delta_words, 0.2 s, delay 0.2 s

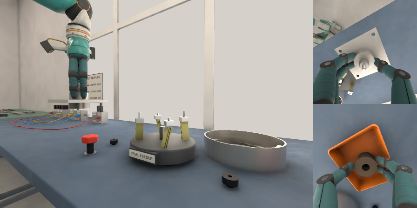R 327 108 143, 1 100 1, -55 1 -84, 48, tips 0 -33 145, 12 32 146, -12 32 146. L -218 -24 395, 0 100 0, -46 0 89, 38, tips 0 28 145, 12 -28 146, -12 -28 146. Base. Camera 145, 0 2 100, 100 0 0

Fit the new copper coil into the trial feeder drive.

R right 4 up 49 away 2 tipaway 0 open 2t500498500i500502500m500500500 L up 2 close 15t500469486i500525491m500525491
